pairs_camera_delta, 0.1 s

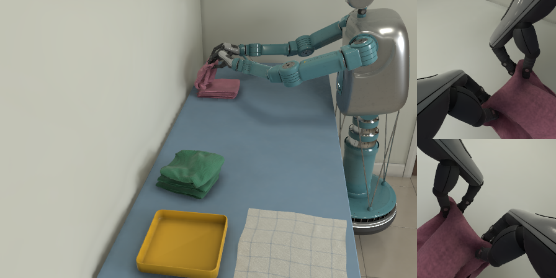R 31 -431 2252, -82 50 28, -56 -58 -59, 3, tips 15 33 125, 21 52 126, 1 51 127. L 15 -382 2172, -76 32 57, 44 89 9, 3, tips 16 -33 125, 22 -51 126, 5 -51 126. Base. Camera 966, -4 -86 -52

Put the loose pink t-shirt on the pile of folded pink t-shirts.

R: position x=+17 y=+12 z=+4 rotation rx=-0.2 ry=+0.3 rz=-1.5 grip=-3 thumb thumb_x=+5 thumb_y=+37 thumb_z=-18 index index_x=-3 index_y=-27 index_z=-14 middle middle_x=+4 middle_y=-13 middle_z=-8 | L: position x=+16 y=+12 z=+4 rotation rx=-0.1 ry=+0.7 rz=-1.2 grip=-3 thumb thumb_x=+3 thumb_y=-38 thumb_z=-18 index index_x=-5 index_y=+27 index_z=-14 middle middle_x=-1 middle_y=+14 middle_z=-8
